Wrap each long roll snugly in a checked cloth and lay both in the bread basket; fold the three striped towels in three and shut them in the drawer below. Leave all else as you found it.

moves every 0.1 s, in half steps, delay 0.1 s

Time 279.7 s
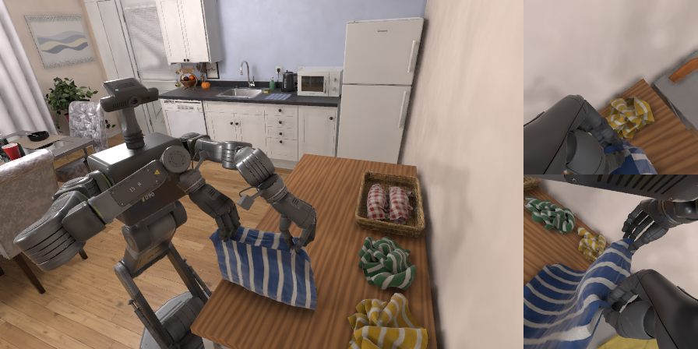C528 R466620405499600501592501462001t517554621i520570625m504570625r487564622l472566609e383591367 L515620384501600499408502538001t515472624i521456624m505457623r488453622l472451609e473595468

hold
hold
hold
hold
hold
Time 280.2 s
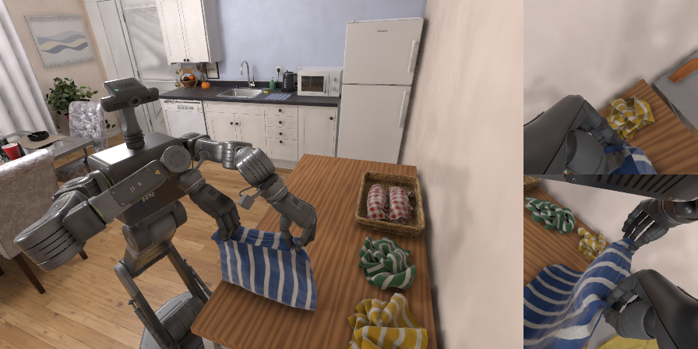C528 R466620404499600500592501462001t517554621i520570625m504570625r487564622l472566609e383591367 L515620384501600499408502538001t515472624i521456624m505457623r488453622l472451609e473595468

hold
hold
hold
hold
hold
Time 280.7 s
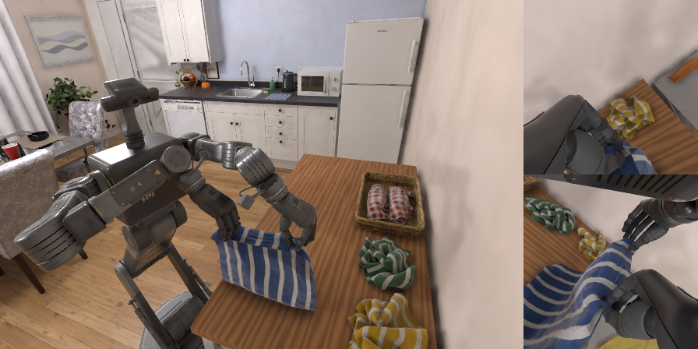C528 R466620405499600500592501462001t517554621i520570625m504570625r487564622l472566609e383591367 L515620384501600499408502538001t515472624i521456624m505457623r488453622l472451609e473595468

hold
hold
hold
hold
hold
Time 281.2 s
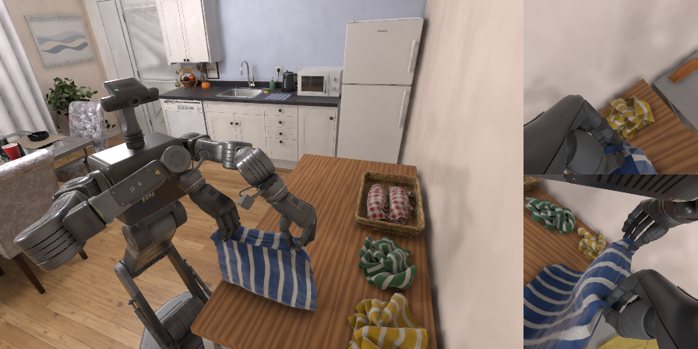C528 R466620405499600500592501462001t517554621i520570625m504570625r487564622l472566609e383591367 L515620384501600499408502538001t515472624i521456624m505457623r488453622l472451609e473595468

hold
R488506483493500503500 L493506483493502503500
R480516463485500506500 L484514463485502506500e480498484
R474524450478500509500 L477522451478500509500e484500483
R474526450472500512500 L479520450473500509500e495502493
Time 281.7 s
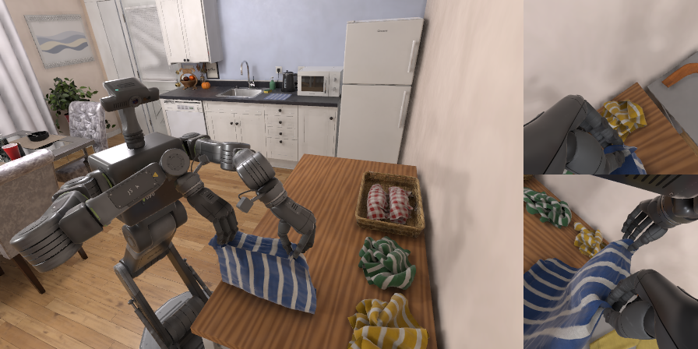C528 R464623398496600492592501462001t516554621i520570625m504570625r487564622l472566609e380592365 L512623377498600491408501538001t515472624i521456624m505457623r488453622l472451609e470595466

R480522463471500513500 L484522463472500510500
R488520483474500511500 L493520483473500509500
R500514511 L505514511
R510510533499500503500 L514508533496500502500
R518506553506500499500 L523504553506500498500
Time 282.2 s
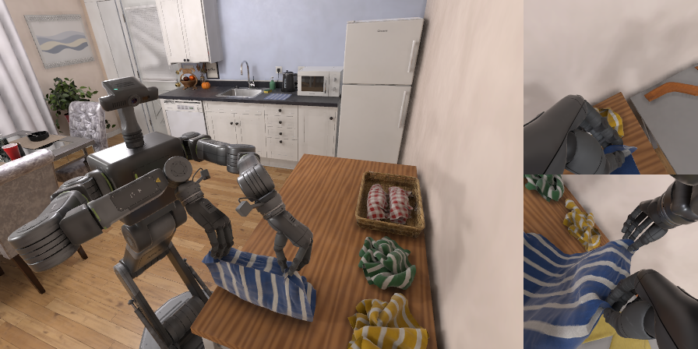C528 R462627394490597477592501462001t516554621i520570625m504570625r487564622l472566609e382591366 L511627374492597476408502538001t515472624i521456624m505457623r488453622l472451609e477599471

R522506567508500499500 L527504569509500496500
R525506574507500497500 L532504575509500496500
R527508573509500496500 L532506575507500497500
R524510566509500496500 L528508566507500497500e536500550
R519514555508500499500e535504522 L522512556507500497500
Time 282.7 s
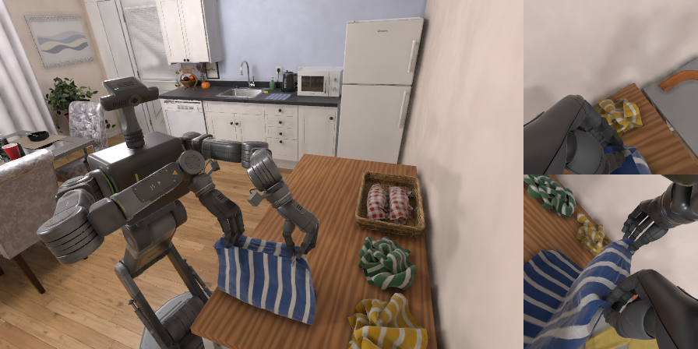C528 R469629410493598484592501462001t516554621i520570625m504570625r487564622l472566609e394592372 L518630390495598483408502538001t515472624i521456624m505457623r488453622l472451609e488601485

R514520548508500499500e530502520 L519518549507500497500
R513524547507500497500e530506520 L517522545507500497500
R513534545507500497500e529520516 L519532544507500497500
R514540544506500498500 L519538544507500497500
R514544542506500498500 L518542542507500497500
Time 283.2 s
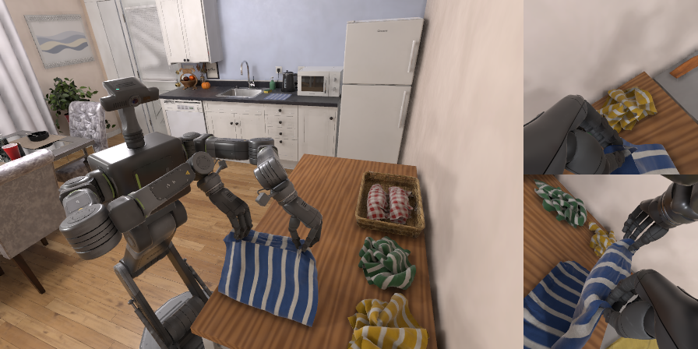C528 R473636421495599490592501462001t516554621i520570625m504570625r487564622l472566609e400595376 L522636401497599489408502539001t515472624i521456624m505457623r488453622l472451609e493604494

R514550542507500497500 L517548540507500497500
R510554539507500497500 L516552539507500497500
R509558535507500497500 L514556538507500497500
R508564534508500499500 L512560534507500497500
R507566532508500499500 L512564532507500497500
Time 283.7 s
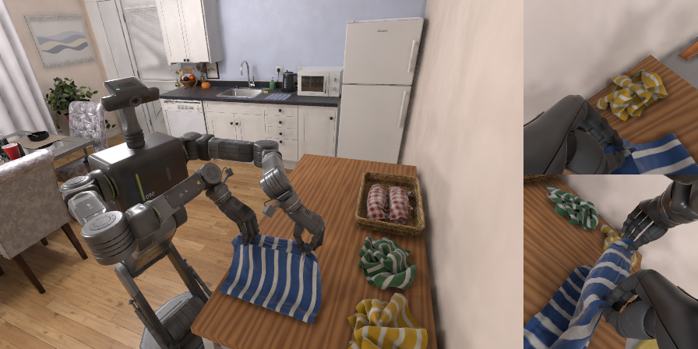C528 R477650430497600496592501462001t516554621i520570625m504570625r487564622l472566609e406604379 L526650410499600495408501539001t515472624i521456624m505457623r488453622l472451609e496611501

R505566528506500498500e513538510 L511564526506500498500
R506560524506500498500 L509558522505500496500
R502552519506500498500 L505548517505500496500
R499540513 L504536514
R497524508 L503520507502500499500
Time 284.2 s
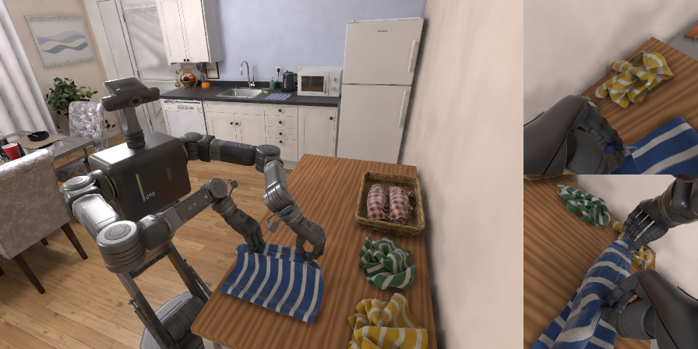C528 R479664435499600500592501462001t516554621i520570625m504570625r487564622l472566609e408612381 L528664415501600499408502539001t515472624i521456624m505457623r488453622l472451609e497617505

L502506504
hold
hold
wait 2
R494520502 L500518500e498502496
R494542501 L499538498
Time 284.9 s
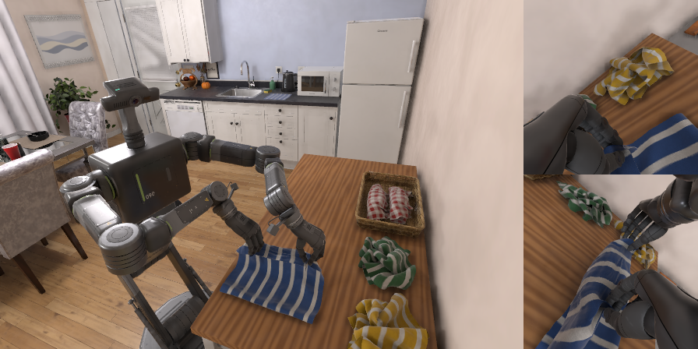C528 R479665436499600500592501462001t516554621i520570625m504570625r487564622l472566609e408614382 L528665415501600499408502539001t515472624i521456624m505457623r488453622l472451609e497618505

R492556497 L498554494
R491556489 L495554489
R485542474 L488538472
R475528456e466510471 L480524458
R470520445e456502462 L475514446
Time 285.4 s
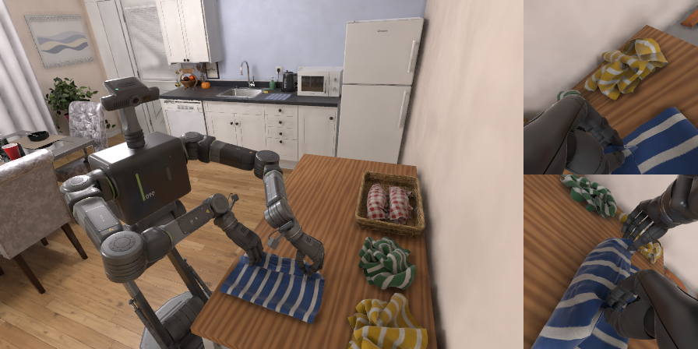C528 R478677432499600500592501462001t516554621i520570625m504570625r487564622l472566609e404620379 L527677412501600499408501539001t515472624i521456624m505457623r488453622l472451609e494623500

R468522440e451504462 L474518439
R469526443e450510465 L474522439
R471534447e453514470 L476530445
R474538455e457516475 L480534454
R478536459e464516481 L483534460
